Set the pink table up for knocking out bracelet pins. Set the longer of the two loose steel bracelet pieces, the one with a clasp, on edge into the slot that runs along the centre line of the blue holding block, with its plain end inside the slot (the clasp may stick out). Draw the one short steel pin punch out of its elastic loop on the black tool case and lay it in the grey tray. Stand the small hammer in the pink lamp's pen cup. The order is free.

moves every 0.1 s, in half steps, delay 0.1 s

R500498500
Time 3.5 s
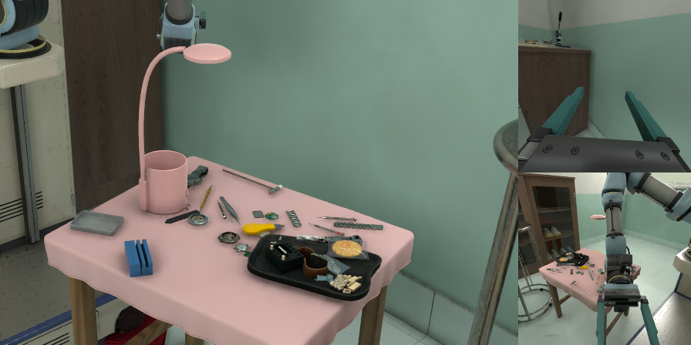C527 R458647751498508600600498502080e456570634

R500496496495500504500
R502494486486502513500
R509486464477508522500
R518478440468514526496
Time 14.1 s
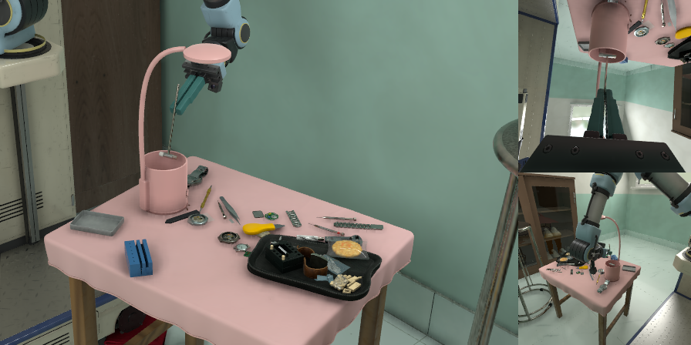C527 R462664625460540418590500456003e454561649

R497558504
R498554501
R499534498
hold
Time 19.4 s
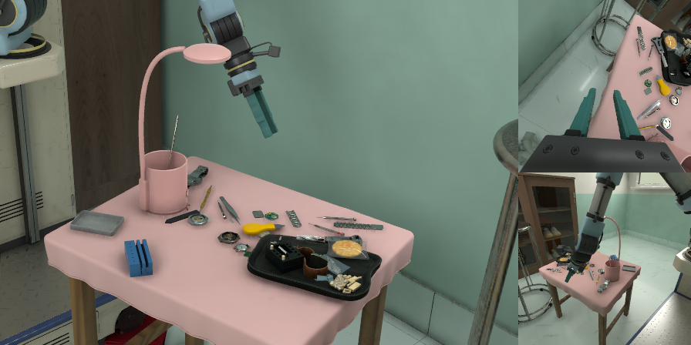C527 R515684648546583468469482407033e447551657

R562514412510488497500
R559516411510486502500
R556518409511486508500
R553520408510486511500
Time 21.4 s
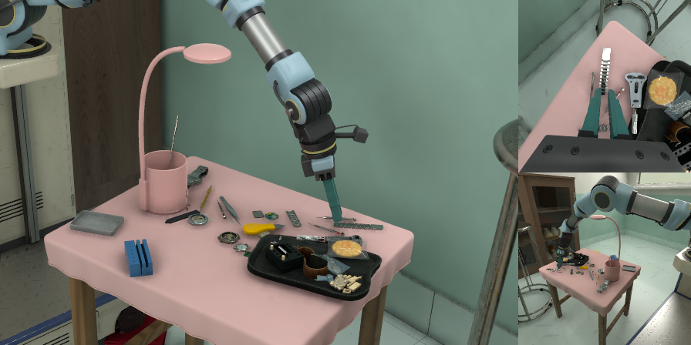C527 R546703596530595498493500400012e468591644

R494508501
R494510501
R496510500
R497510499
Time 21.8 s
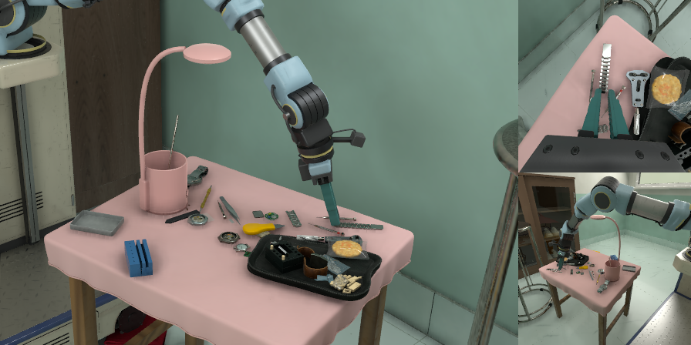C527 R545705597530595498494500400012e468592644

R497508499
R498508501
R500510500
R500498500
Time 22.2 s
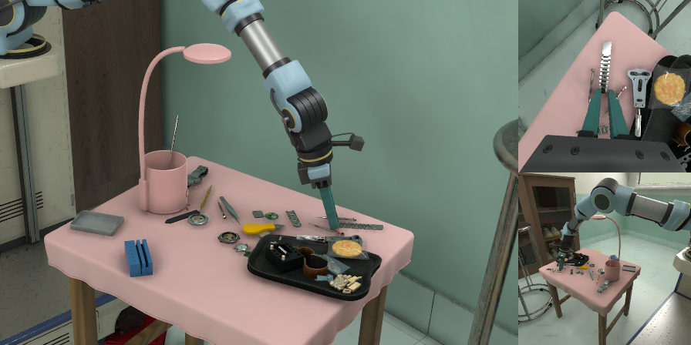C527 R544707596530595498494500400013e468593643

hold
R500498500
hold
hold
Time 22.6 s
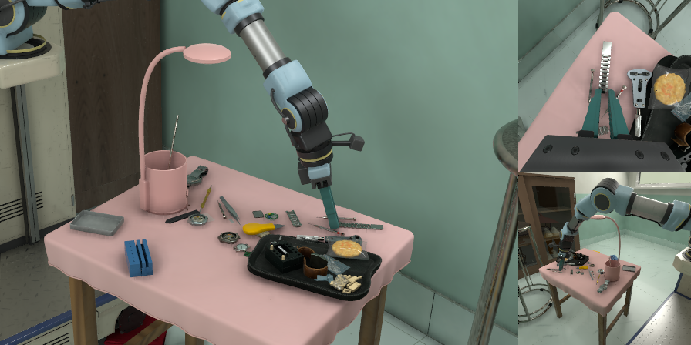C527 R544707596530595498494500400012e468593643

hold
R500498500500500500512
hold
hold
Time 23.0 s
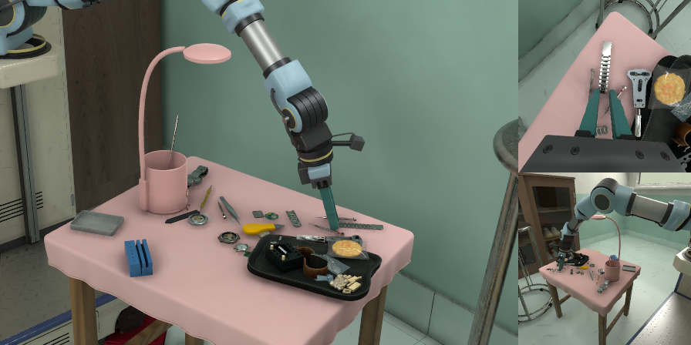C527 R544707596530595498494500400022e468593643

hold
R504498500
R517498498
R524498499500498500476
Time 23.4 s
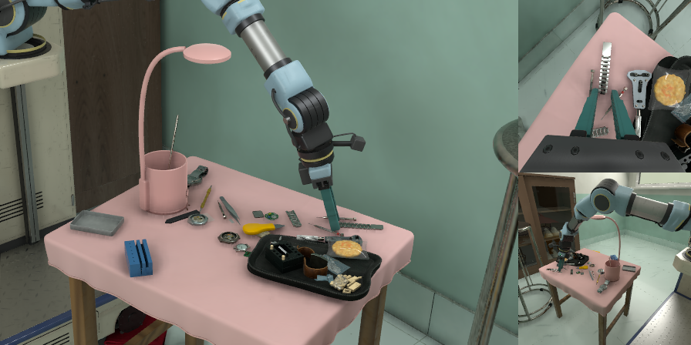C527 R545707596530595498493500400024e469593643

hold
R504500500
hold
hold
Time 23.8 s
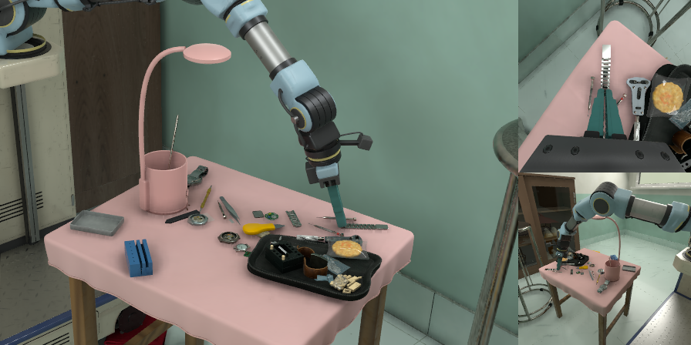C527 R548706596530595498494500400000e469596643

hold
R500498500
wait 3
R500498500500500500525
hold
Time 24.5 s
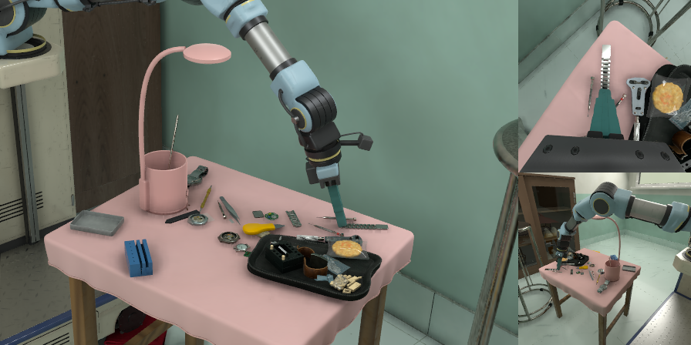C527 R548706596530595498494500400000e469596643

hold
R498498501
hold
hold
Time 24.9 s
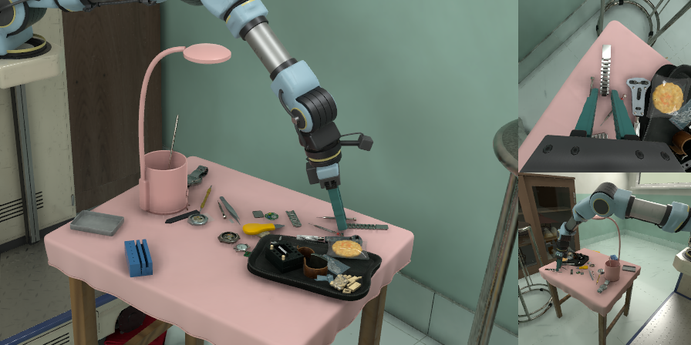C527 R548706596530595498494500400025e469596643

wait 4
R500498500
R504500500
R509500500
R511500499
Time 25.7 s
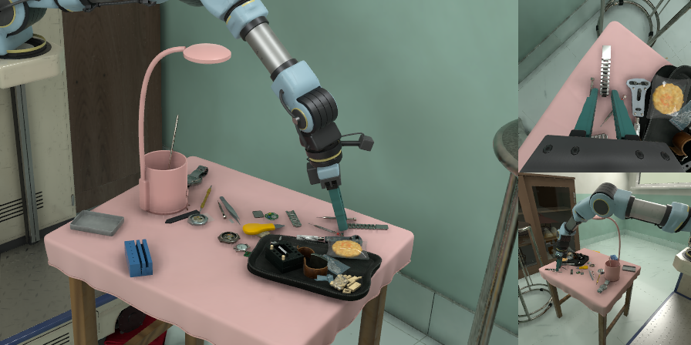C527 R549707596530595498494500400025e469597643

R506502499
R502508499
R500498500
hold
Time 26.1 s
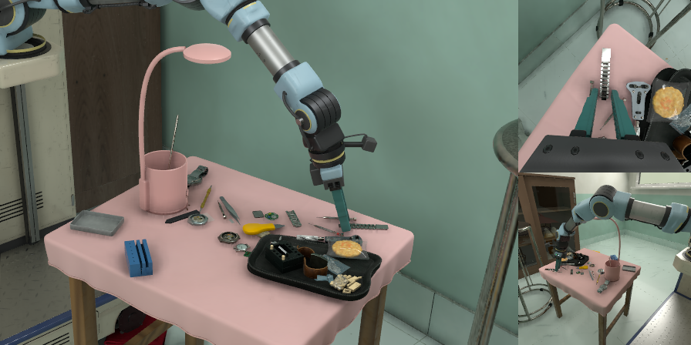C527 R550707596530595498494500400025e470599643

hold
hold
hold
hold
R500498500500500500475
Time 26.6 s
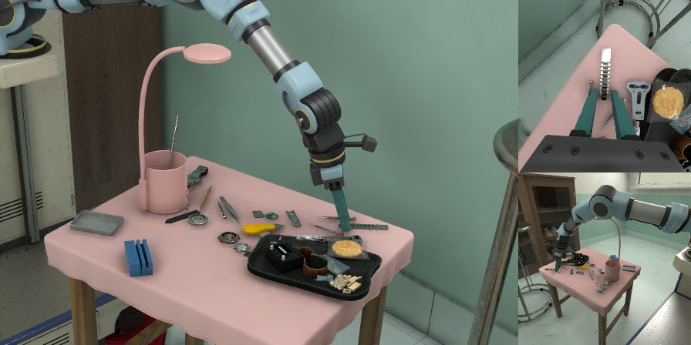C527 R550707596530595498494500400025e470599643

hold
R500498500499500498500
hold
hold
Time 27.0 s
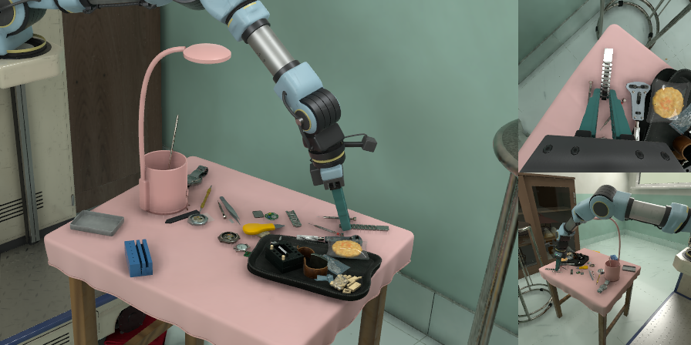C527 R550707596530595498494499400016e470598643

hold
R498472501502502499500
R498444501504504498500
R497414499504506498500
R496398495504510500500
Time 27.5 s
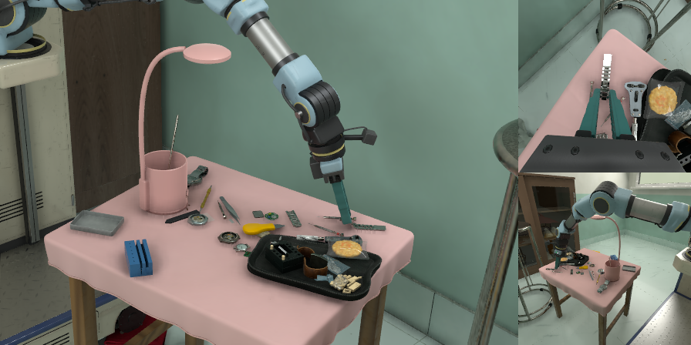C527 R550701596531595499493501400016e469594644

R491388495505512502500
R486388494505514502500
R479392488507520501500
R469396482510526502500
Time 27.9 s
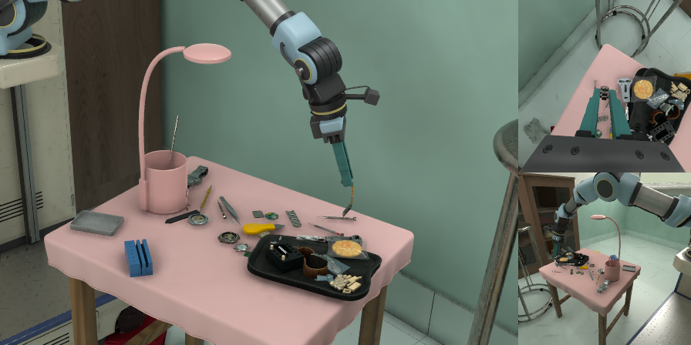C527 R548679595531595499484504401016e465580646

R451412473517528503500
R435434463525530501500
R421474456534528497500
R416508459539522494500
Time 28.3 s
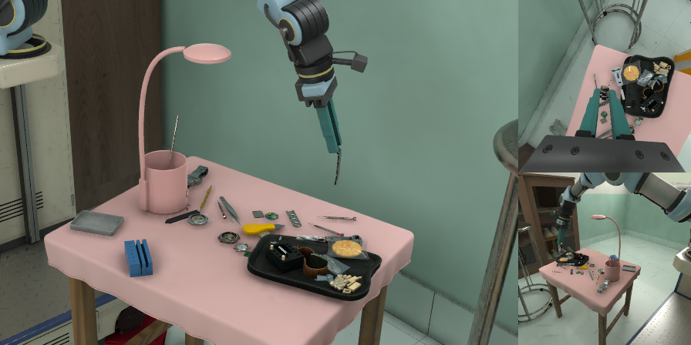C527 R538660589531595504464516408016e457568644

R415530461540520492500
R415540466535520490500
R410540470528524489500
R406536476523528487500
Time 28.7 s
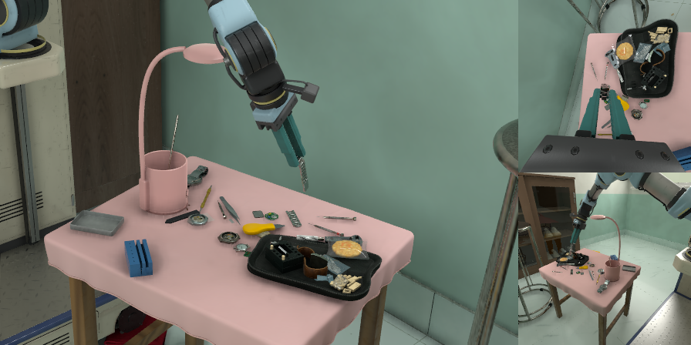C527 R520666581539589525452543424016e449564628

R405532482515534486500e456470468
R403526487511540486500
R399520493506542484500
R397516499504544480500
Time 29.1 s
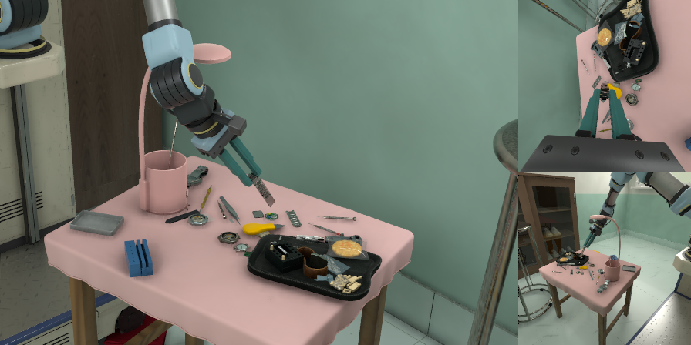C527 R499673577555580524440557444016e439558620

R399512507505544478500
R400510513508542476500
R400508519512536474500e459502462
R402510527516534470500e466520448
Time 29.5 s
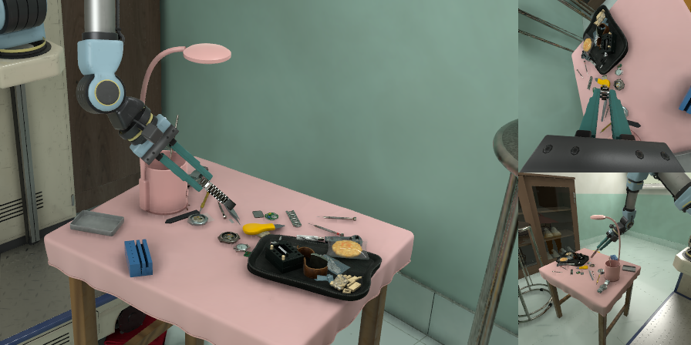C527 R477676578572569506436569467016e426551613

R407520534520530468500
R415530535523524469500
R433550528521518474500
R455564522517514481500
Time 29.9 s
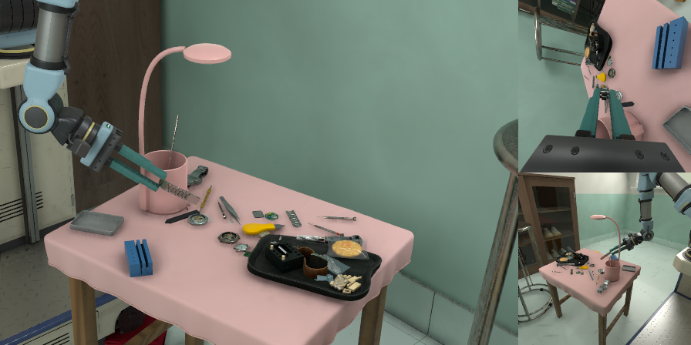C527 R457681585586551497449585491016e418560598

R476562514512508488500
R491550504506504495500
R502536490
R507522477500500500500
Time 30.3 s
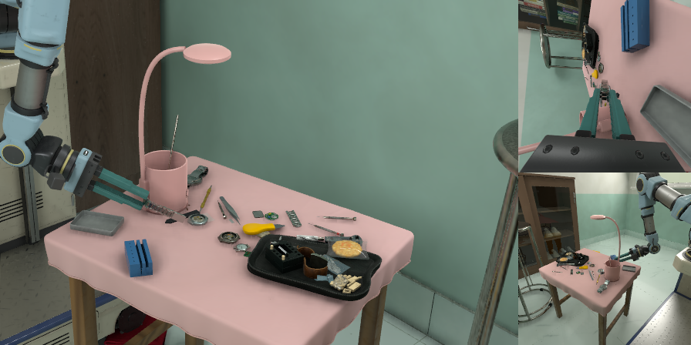C527 R451694588590542495458591503016e415580584

R511512468
R515508466
R518508469e510506502
R523508473e512510503
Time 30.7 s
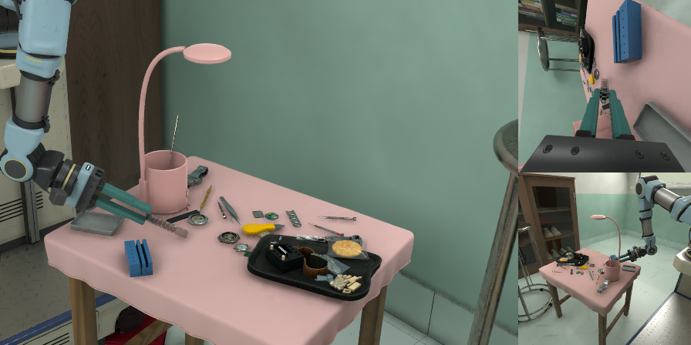C527 R453698582590542495458591503016e415583582

R525512479e515510504
R527512482
R530514483
R528512484
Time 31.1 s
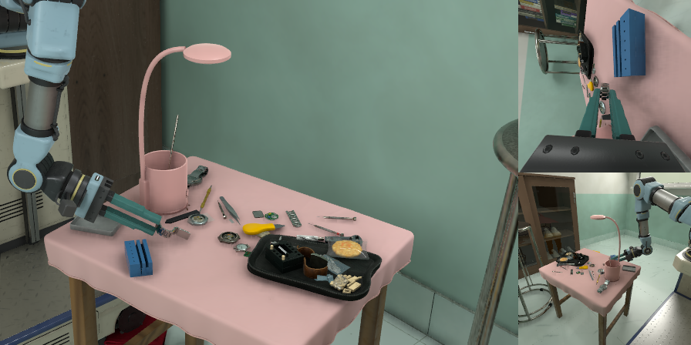C527 R459700576590542495458591503016e419586583

R515508490
hold
R500498500
hold
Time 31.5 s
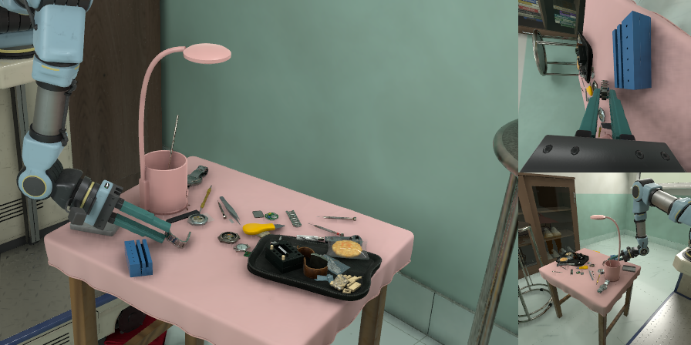C527 R462702574590542495458591503016e420587583

R500498500500500500510
R498498501500500500508
hold
hold
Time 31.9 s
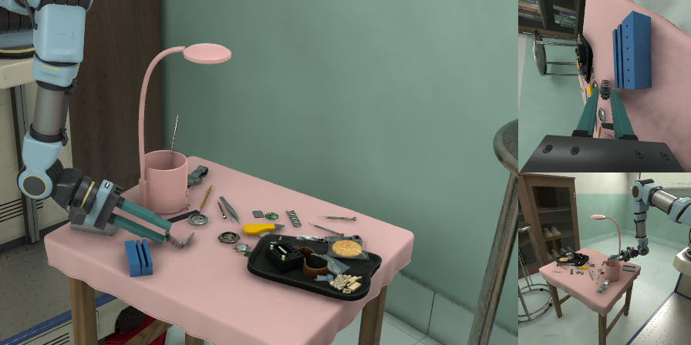C527 R462702574590543495458591503024e420586583

hold
R489494501
R480490501
R485492501
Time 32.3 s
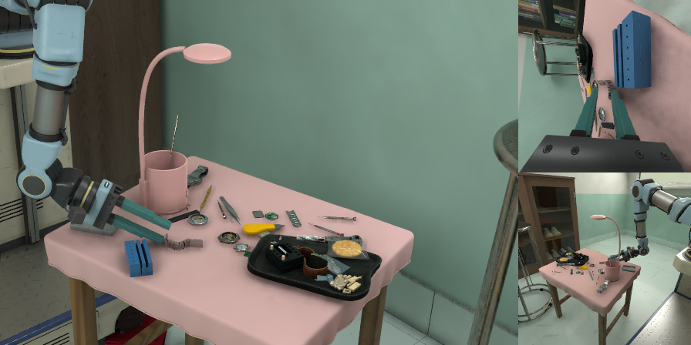C527 R461701575590543494458590503024e419586583

hold
R500498500
hold
R498496501
R490478503493492499500
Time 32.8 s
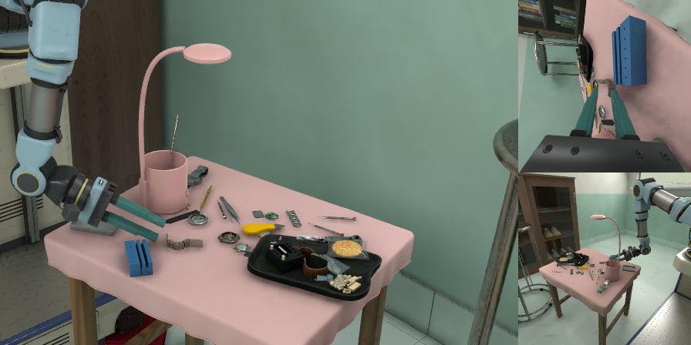C527 R459701575590543495458590503024e418585583

R482458504483484502500
R486452509473478509500
R496456511463472516500
R507466510460468517500
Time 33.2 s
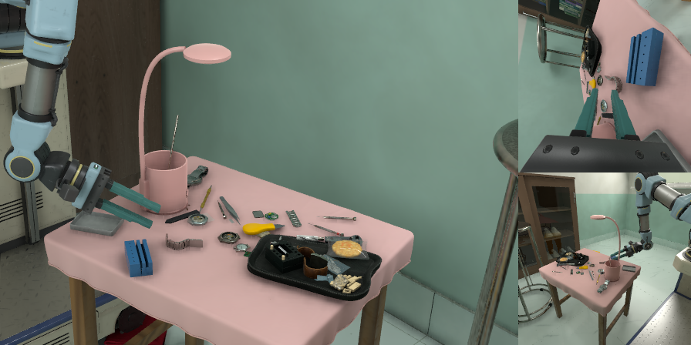C527 R457691576588548500454586479024e419574589

R514478511460468519500e538450555
R518486509461470521500
R519488506462468523503
R520490504462466523500
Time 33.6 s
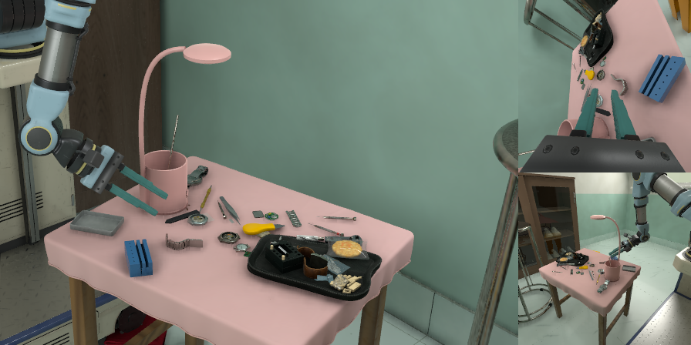C527 R460688578580560504451570448024e425566598

R520490504463464520500
R519492502466462517500
R515494499467460514500
R512494497468458511500
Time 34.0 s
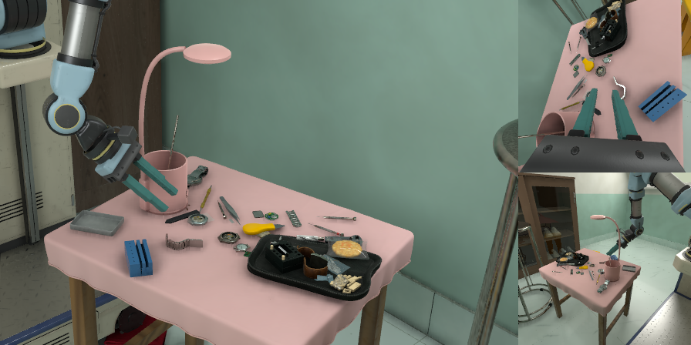C527 R464686578569572507461545420027e431559609

R509496496469456509500
R507498497473456504500
R505500497474454501503e515508508
R504502498476452501500
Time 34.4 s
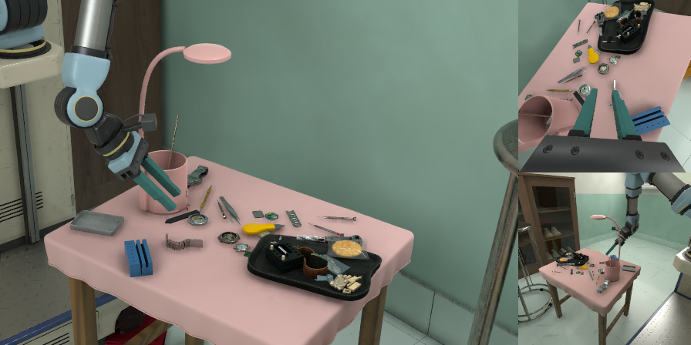C527 R466686577562577512489524403027e434558613

R503502501477450502500
R500504500477450502500
R501506502479450503500
R500506504482450504500
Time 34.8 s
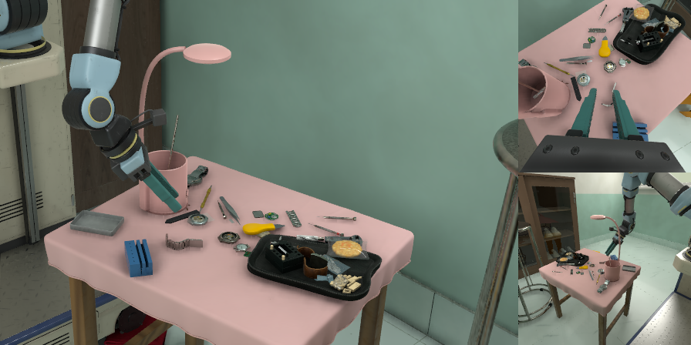C527 R467687577553582521531505405030e437561614

R498506505484450503500
R498506505486448503500
R498504505487448504500e520516508
R495504504490448507500
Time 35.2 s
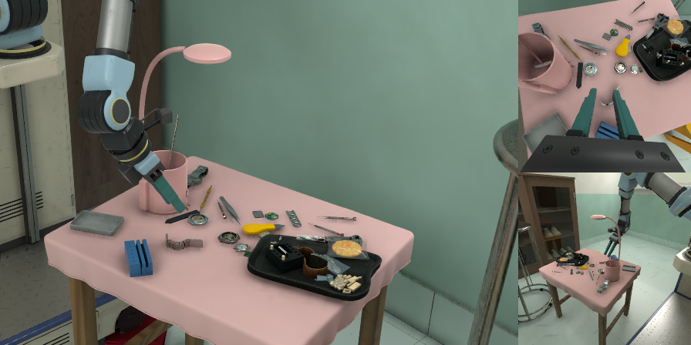C527 R466688578542586529561497421030e439563615

R493502503493446508500
R492500502496446506500
R490500503500446504500
R489500501504446505500
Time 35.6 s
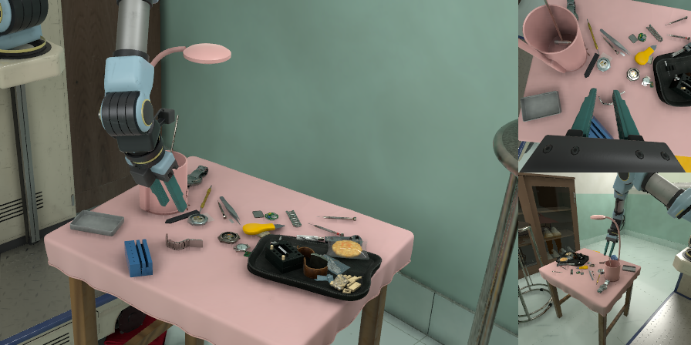C527 R465689578524589539587498451030e443567616

R491502500506446504500
R489508501509450500500
R489514501508456498500e515540486
R493522499504466498500
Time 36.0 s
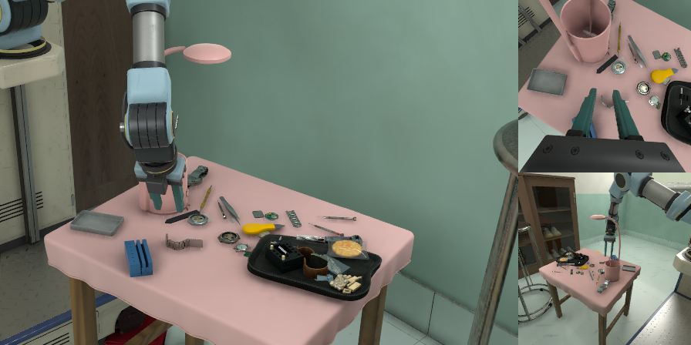C527 R463690578505587549599501488030e446573613

R497530499501476497500
R497520499502488499500
R498506501500496500500
hold
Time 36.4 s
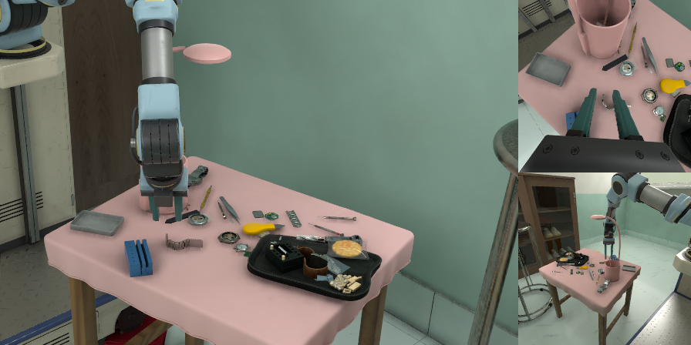C527 R462695578498586551600500503030e448580611

hold
R498518505500506500484
R498538510500510500483
R499542507
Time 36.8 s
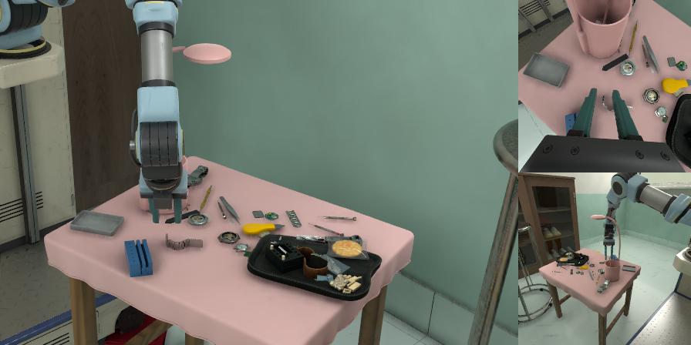C527 R462698579499586550600500501024e448580611

R499532503
R498518501
hold
hold
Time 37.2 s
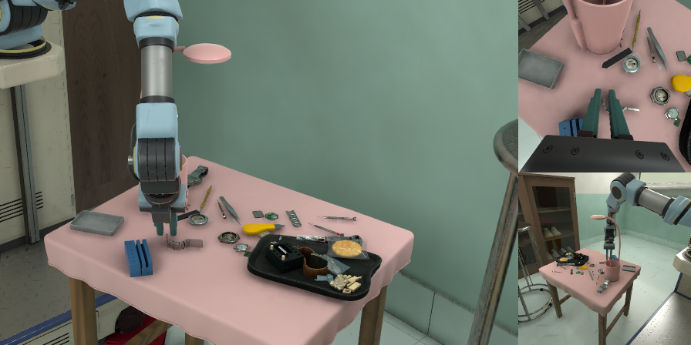C527 R462704580500586550600500499013e449585609

R500498500500502500487
hold
hold
hold
hold
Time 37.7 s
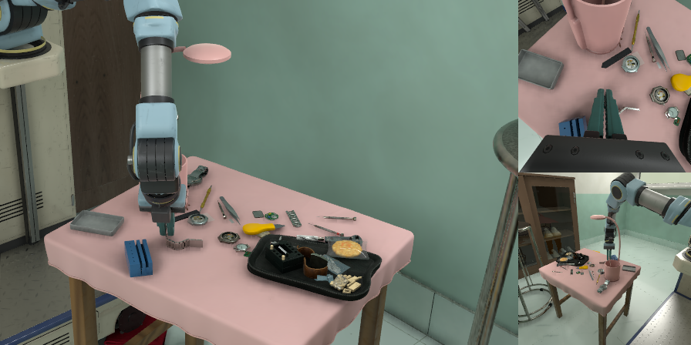C527 R462704580501586550600500498003e449585609

hold
R500482500508500498500
R499466498517500498500
R500450491524500499500
R502446481529498499500
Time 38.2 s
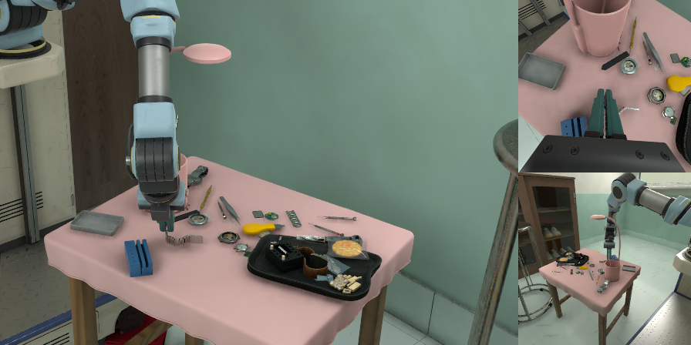C527 R462701579501583555600500498003e447585607

R502462459520498499500
R502484439509498500500
R504496429
R503500428497498499500
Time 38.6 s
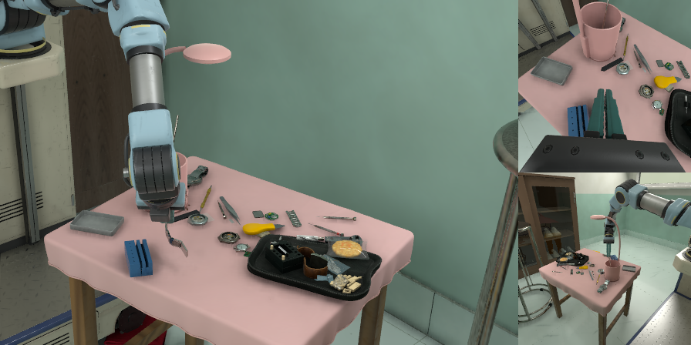C527 R463693571500575567600500500003e442592598

R495504429495494498500
R487508433493488499500
R478512437490482498500
R470514443486478498500
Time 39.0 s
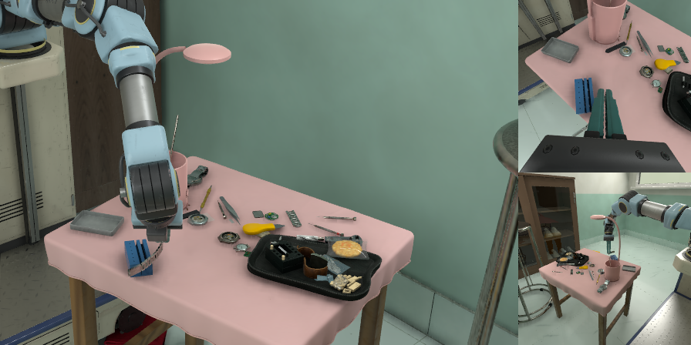C527 R462694556497576564600500505003e437603590

R469518459483476497500
R475518476483476497500
R486514494485480496500
R492510506488486497500e527472529
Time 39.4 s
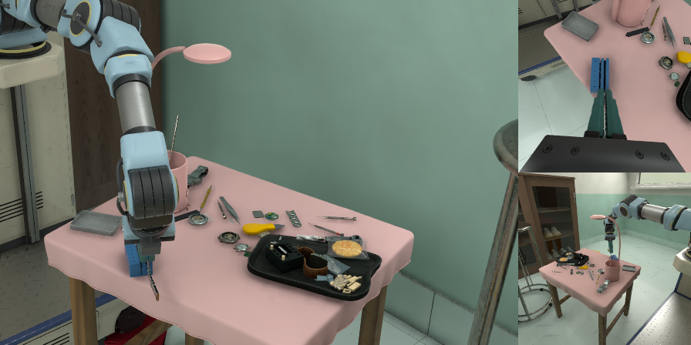C527 R456698547488583554597499522003e436606589

R497504508493492499500e519482522
hold
hold
R500498500
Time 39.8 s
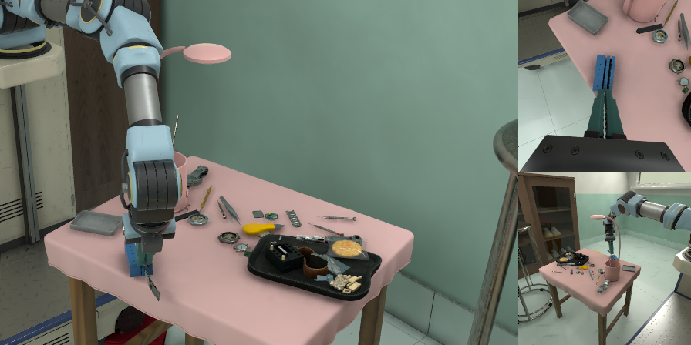C527 R455700547485586549596500529003e440603592

hold
R495498498500502500500
R492498497497506499500
R494496496
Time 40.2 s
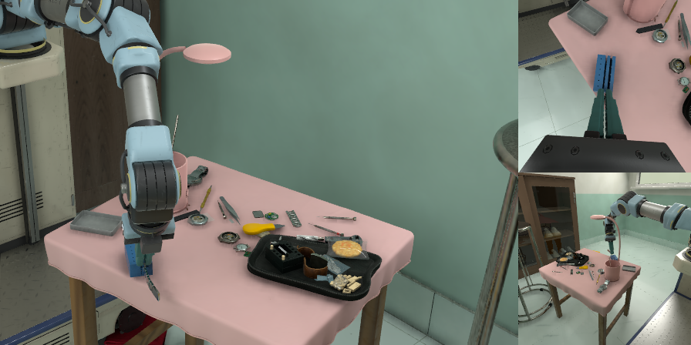C527 R454700547487586549596500527003e439602592

R497496499
hold
hold
R497500504
R496500506
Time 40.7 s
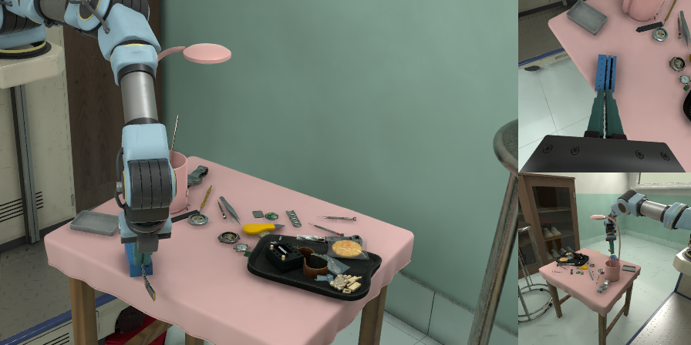C527 R454699547487587548596500526003e439601592

R496498511
R494498516
R494498516
R495496518
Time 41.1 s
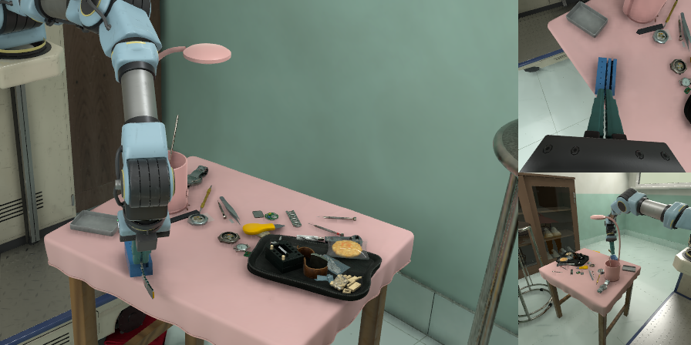C527 R453700549487587548596500526003e440599593

R494496521
R493498523
R492498524
R493498526
